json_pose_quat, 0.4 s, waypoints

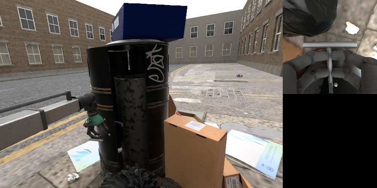R 848 77 508, 5 -13 -99, -24 96 -14, 3, tips 18 -10 130, 18 9 130, -18 10 129, -18 -9 130. Camera 309 -518 951, 85 46 -24, 47 -88 -4
{"arm": {"position": [0.848, 0.077, 0.508], "rotation": [0.015, -0.123, 0.990, -0.069], "gripper": 0.003, "thumb": [0.018, -0.010, 0.130], "index": [0.018, 0.009, 0.130], "middle": [-0.018, 0.010, 0.129], "ring": [-0.018, -0.009, 0.130]}}

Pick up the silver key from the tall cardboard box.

{"arm": {"position": [0.883, 0.125, 0.508], "rotation": [0.003, -0.023, 0.997, -0.076], "gripper": 0.000, "thumb": [0.018, -0.006, 0.128], "index": [0.018, -0.002, 0.122], "middle": [-0.018, -0.002, 0.121], "ring": [-0.018, 0.000, 0.126]}}
